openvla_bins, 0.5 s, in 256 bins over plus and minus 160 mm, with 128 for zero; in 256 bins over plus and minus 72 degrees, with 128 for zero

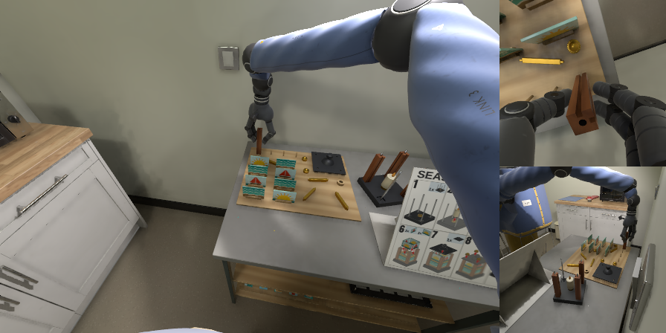R 48 -131 907, 0 73 68, -84 -37 40, 24, tips 0 -23 176, 15 23 178, -15 24 178. Base. Camera 611, 0 -74 -68

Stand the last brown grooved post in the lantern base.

128 128 128 128 128 128 25 128 129 128 128 126 128 128 123 128 128 128 128
